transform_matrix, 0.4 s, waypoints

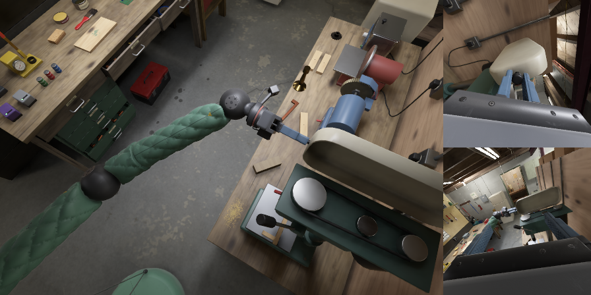R 340 -498 810, 100 -5 -7, -6 -99 -15, 110. L 898 -449 628, -15 -99 -2, -50 6 87, 22. Camera 568 -370 1204, 36 17 -92, 39 -92 -2
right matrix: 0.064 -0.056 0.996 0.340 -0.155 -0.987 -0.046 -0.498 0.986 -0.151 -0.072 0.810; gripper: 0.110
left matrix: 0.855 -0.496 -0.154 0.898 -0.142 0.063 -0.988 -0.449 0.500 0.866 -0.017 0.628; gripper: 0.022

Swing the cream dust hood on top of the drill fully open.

left matrix: 0.905 -0.407 -0.119 0.905 -0.109 0.048 -0.993 -0.451 0.410 0.912 -0.001 0.623; gripper: 0.000
